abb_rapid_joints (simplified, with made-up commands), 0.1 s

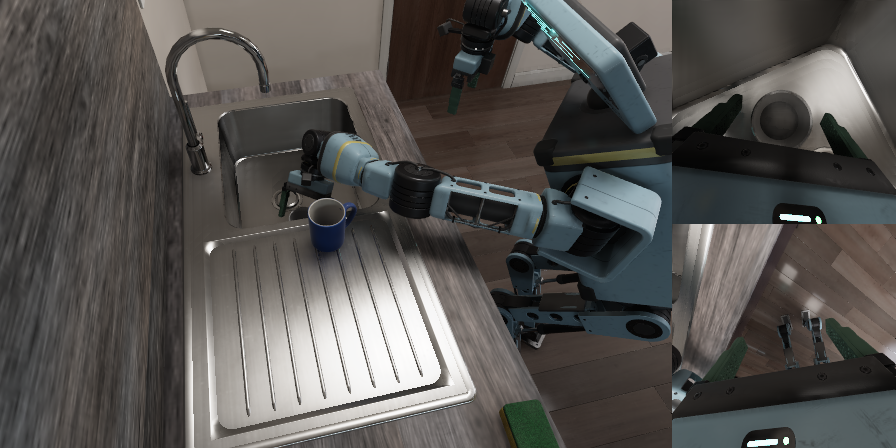R joints 143 1 -68 82 -73 114 -92, 430 46 1072, 0 0 -100, 0 -100 0, 110. L joints 126 21 -114 44 -102 92 -60, 680 387 790, -7 57 -82, 99 12 0, 110. Torso joints 297. Camera 198 963 1714, 34 -52 -78, -84 -54 0
T_ROB_R: MoveAbsJ [143.1,1.1,-68.3,82.3,-72.7,113.5,-91.6], v10, fine, tool0;
T_ROB_R: g_MoveTo 110.0;
T_ROB_L: MoveAbsJ [125.7,21.0,-113.6,43.8,-102.4,92.5,-59.5], v10, fine, tool0;
T_ROB_L: g_MoveTo 110.0;
Set_torso [297.0];

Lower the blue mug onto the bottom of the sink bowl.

T_ROB_L: MoveAbsJ [131.5,25.0,-112.6,52.3,-101.8,95.7,-60.0], v400, fine, tool0;
